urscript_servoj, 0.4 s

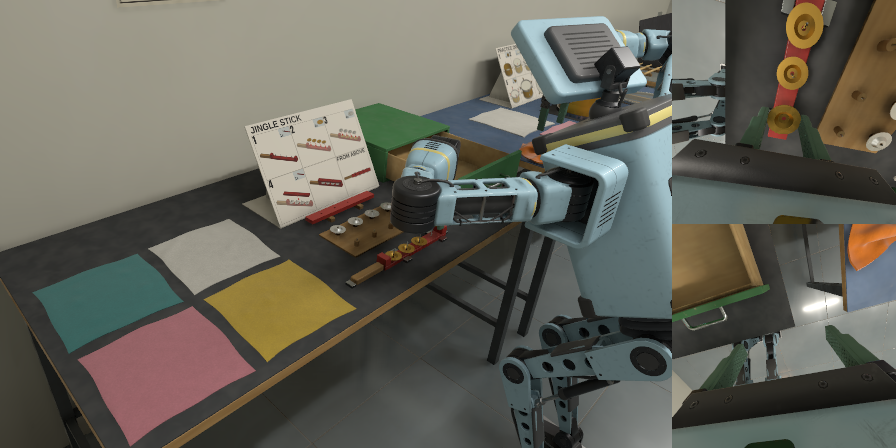R joints 14 131 35 122 128 -78 47, 394 -285 230, 0 0 -100, 0 -100 0, 110. L joints 120 65 -89 132 90 -90 -19, 392 268 61, 0 0 -100, 100 6 0, 42. Torso joints 338. Base. Camera -328 1261 749, 64 -57 -51, -65 -76 3
servoj([0.2410, 2.2819, 0.6074, 2.1365, 2.2406, -1.3687, 0.8262]) # right
rq_move(0) # right
servoj([2.1005, 1.1278, -1.5457, 2.3033, 1.5643, -1.5775, -0.3396]) # left
rq_move(157) # left
set_torso([0.338])
set_base([0.000, 0.000, 0.0000])

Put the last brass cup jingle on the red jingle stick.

servoj([0.2389, 2.2824, 0.6062, 2.1382, 2.2387, -1.3662, 0.8273]) # right
servoj([2.0840, 1.1290, -1.5650, 2.3058, 1.5375, -1.5578, -0.3389]) # left
rq_move(168) # left
set_torso([0.339])
set_base([0.000, 0.000, 0.0001])
